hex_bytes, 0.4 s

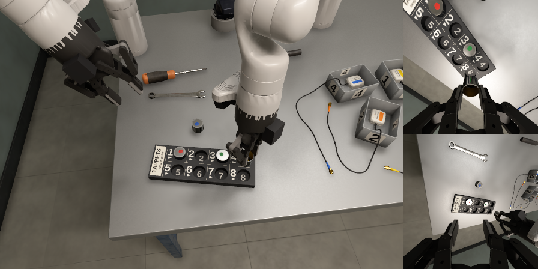R -170 398 354, 41 91 -3, 90 -40 18, 46. L 78 525 280, -2 99 -15, 70 12 71, 30. Camera 634, -4 85 53, 100 4 0

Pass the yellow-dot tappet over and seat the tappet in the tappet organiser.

7929498B553F73C80E75482E8A46B2999AAB653FFF
